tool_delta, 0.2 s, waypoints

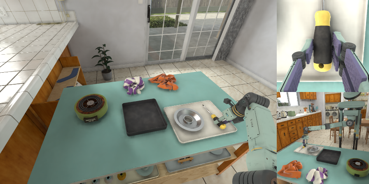R 486 615 461, -6 95 30, 98 0 20, 33. Base. Head -22 40. Camera 645, 0 64 77, 100 0 0

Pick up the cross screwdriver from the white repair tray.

R500500500500500500467 B500500500
